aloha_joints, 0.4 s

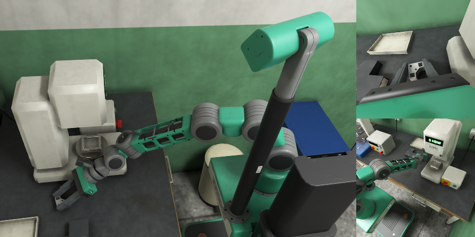R joints -74 41 48 41 -26 -1 -19, 123 758 29, -22 80 -56, 96 27 0, 47. Torso joints 504. Camera -593 546 1163, 68 -19 -71, -18 -98 8
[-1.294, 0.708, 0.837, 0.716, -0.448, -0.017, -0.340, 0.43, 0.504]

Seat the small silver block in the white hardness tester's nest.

[-1.265, 0.433, 0.923, 0.902, -0.454, -0.014, -0.344, 0.34, 0.504]
